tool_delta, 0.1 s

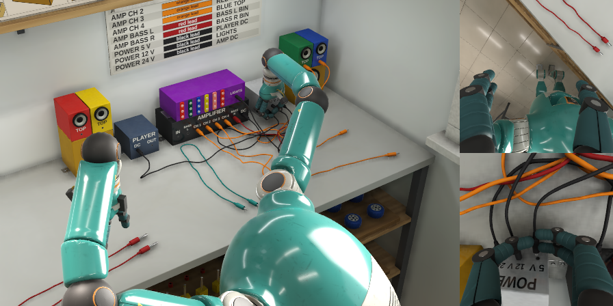R 157 1209 2022, 2 98 19, -84 12 -53, 3, tips 0 -12 130, 12 7 131, -12 10 131. L -233 973 1096, 0 100 0, 28 0 96, 126, tips 0 75 145, 12 -74 147, -12 -74 147. Base. Camera 1231, 1 56 83, 100 -2 0

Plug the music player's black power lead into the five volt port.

R494500499500505499497t500511493i500491495m500490495 L500500500 B500500500
